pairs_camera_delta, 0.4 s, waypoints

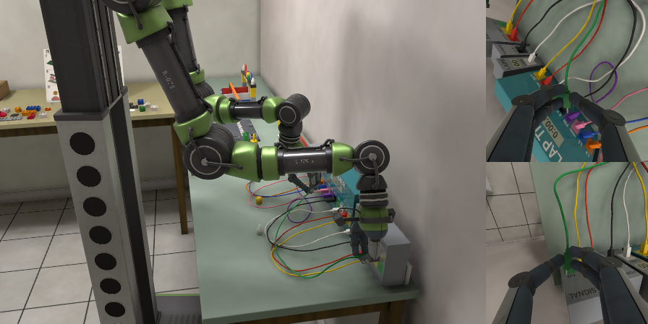R 276 212 985, -1 80 60, -14 -60 79, 6, tips 0 -12 145, 12 11 147, -12 11 146. L 191 73 1240, 44 89 11, -63 22 74, 5, tips 0 11 145, 12 -11 147, -12 -11 147. Base. Camera 1508, -2 -90 -44

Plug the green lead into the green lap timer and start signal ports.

R: position x=+6 y=+33 z=+24 rotation rx=+1.0 ry=-5.7 rz=-2.8 grip=-6 thumb thumb_x=+0 thumb_y=+10 thumb_z=-4 index index_x=+0 index_y=-9 index_z=-4 middle middle_x=+0 middle_y=-9 middle_z=-4 | L: position x=+11 y=+3 z=-3 rotation rx=+3.5 ry=+4.9 rz=+1.0 grip=-5 thumb thumb_x=+0 thumb_y=-8 thumb_z=-3 index index_x=+0 index_y=+6 index_z=-2 middle middle_x=+0 middle_y=+7 middle_z=-3 | base forward=+0 left=+0 turn_left=+0.0
